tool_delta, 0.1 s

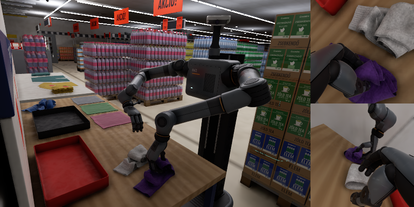R -84 435 933, 16 94 -30, 44 -34 -83, 50, tips 17 13 123, 27 80 125, 6 80 125, -16 80 121. L 44 502 707, 41 88 23, 77 -47 44, 15, tips 17 -32 124, 25 -63 124, 6 -63 125, -14 -62 121. Base. Camera 537, 1 29 96, 100 -4 0

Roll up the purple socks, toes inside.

R500500500500500500501t500500500i500500500m500500500r500500500 L500497501515501500504t501502499i500497500m500497499r500498500
